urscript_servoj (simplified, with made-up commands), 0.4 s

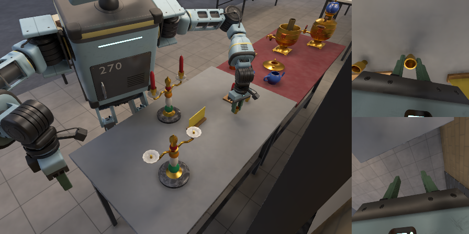R joints 102 55 -74 99 -93 101 -55, 497 -322 1042, 1 -1 -100, 99 14 1, 54. L joints 86 87 -102 108 76 -59 -156, 330 499 807, 0 1 -100, -3 -100 -1, 28. Torso joints 467. Base. Camera 932 -219 1565, -64 37 -68, 50 87 0
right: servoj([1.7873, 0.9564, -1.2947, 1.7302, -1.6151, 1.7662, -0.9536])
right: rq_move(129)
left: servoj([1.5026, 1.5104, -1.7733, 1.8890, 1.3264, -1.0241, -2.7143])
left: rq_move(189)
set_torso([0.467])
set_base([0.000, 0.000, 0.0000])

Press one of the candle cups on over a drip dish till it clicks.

right: servoj([1.7896, 0.9569, -1.2936, 1.7309, -1.6144, 1.7676, -0.9533])
left: servoj([1.6140, 1.4503, -1.7282, 2.0289, 1.3269, -1.2038, -2.5385])
left: rq_move(211)
